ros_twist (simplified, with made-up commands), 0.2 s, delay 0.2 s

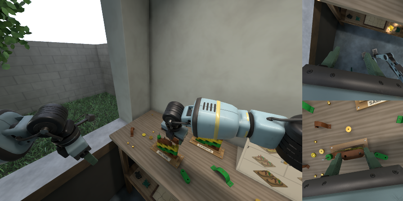R 596 -40 145, 33 -12 -94, -51 -86 -7, 58. L 419 301 179, 22 -12 -97, -50 -86 0, 66. Base. Camera 194 15 548, 89 15 -43, 16 -99 0

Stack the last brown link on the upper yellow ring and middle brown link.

right_twist: {linear: {x: 0.003, y: -0.008, z: -0.015}, angular: {x: 0.00, y: 0.00, z: 0.00}}
right_gripper: {position: 0.049}
left_twist: {linear: {x: 0.000, y: 0.000, z: 0.000}, angular: {x: 0.00, y: 0.00, z: 0.00}}
left_gripper: {position: 0.066}
cmd_vel: {linear: {x: 0.000, y: 0.000}, angular: {z: 0.00}}
